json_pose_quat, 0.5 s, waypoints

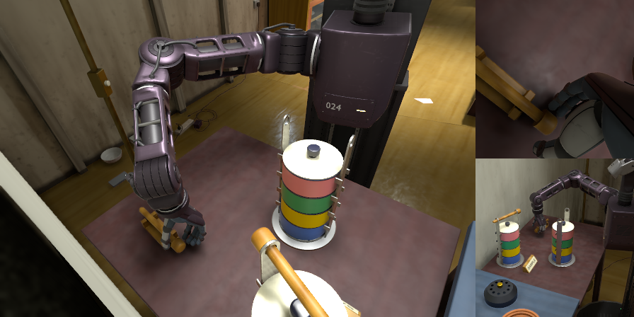R 512 -263 47, 48 -16 -86, -82 27 -50, 41, tips 12 12 104, 18 66 105, 3 66 105, -10 66 102, -23 69 92. Base. Camera 733 26 564, -65 -36 -67, -42 90 -7
{"arm": {"position": [0.512, -0.263, 0.047], "rotation": [0.153, -0.567, 0.781, -0.211], "gripper": 0.041, "thumb": [0.012, 0.012, 0.104], "index": [0.018, 0.066, 0.105], "middle": [0.003, 0.066, 0.105], "ring": [-0.010, 0.066, 0.102], "little": [-0.023, 0.069, 0.092]}, "base": [0.000, 0.000, 0.000]}

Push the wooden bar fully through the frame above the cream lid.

{"arm": {"position": [0.512, -0.264, 0.031], "gripper": 0.025, "thumb": [0.012, 0.021, 0.105], "index": [0.018, 0.057, 0.105], "middle": [0.003, 0.057, 0.105], "ring": [-0.010, 0.057, 0.102], "little": [-0.023, 0.061, 0.092]}}
